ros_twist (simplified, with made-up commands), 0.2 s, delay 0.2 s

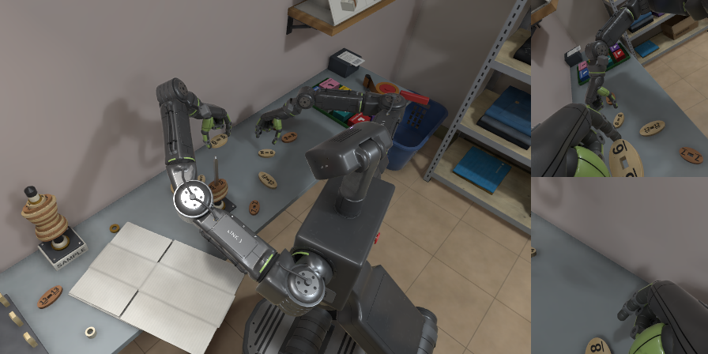R 433 -388 75, -1 37 -93, 100 0 -1, 35, tips 15 12 124, 15 82 125, 6 43 75, -10 40 66, -22 39 60. L 455 -96 293, -19 5 -98, 26 97 0, 39, tips 15 -9 124, 15 -83 125, 6 -45 63, -10 -43 56, -22 -41 51. Base. Camera -45 650 1123, 27 -61 -74, -88 -47 6

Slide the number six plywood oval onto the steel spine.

right_twist: {linear: {x: 0.000, y: 0.002, z: 0.001}, angular: {x: 0.00, y: 0.00, z: 0.00}}
right_gripper: {position: 0.036}
right_thumb: {thumb_x: 0.000, thumb_y: 0.000, thumb_z: 0.000}
right_index: {index_x: 0.000, index_y: 0.000, index_z: 0.000}
right_middle: {middle_x: 0.000, middle_y: 0.000, middle_z: 0.000}
right_ring: {ring_x: 0.000, ring_y: 0.000, ring_z: 0.000}
right_little: {little_x: 0.000, little_y: 0.000, little_z: 0.000}
left_twist: {linear: {x: -0.025, y: 0.086, z: -0.031}, angular: {x: 0.00, y: 0.00, z: 0.00}}
left_gripper: {position: 0.024}
left_thumb: {thumb_x: 0.000, thumb_y: 0.000, thumb_z: 0.000}
left_index: {index_x: 0.000, index_y: 0.000, index_z: 0.000}
left_middle: {middle_x: 0.000, middle_y: 0.000, middle_z: 0.000}
left_ring: {ring_x: 0.000, ring_y: 0.000, ring_z: 0.000}
left_little: {little_x: 0.000, little_y: 0.000, little_z: 0.000}
cmd_vel: {linear: {x: 0.000, y: 0.000}, angular: {z: 0.00}}
